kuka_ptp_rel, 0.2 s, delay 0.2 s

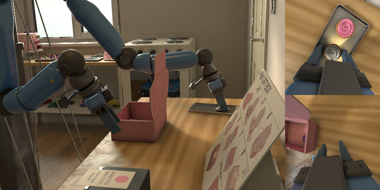R joints 11 -9 131 24 -102 -24, 424 -193 106, 36 34 -87, 41 -89 -17, 43. L joints 12 31 65 -1 -75 4, 682 343 20, 34 9 -94, 26 -97 0, 69. Torso joints 623. Base. Camera 819 -1062 435, -32 91 -25, 95 32 -4

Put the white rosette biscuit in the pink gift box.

L: PTP_REL {A1 -0.04, A2 -0.01, A3 0.00, A4 -0.11, A5 0.03, A6 0.04}
L: GRIP(63.5)
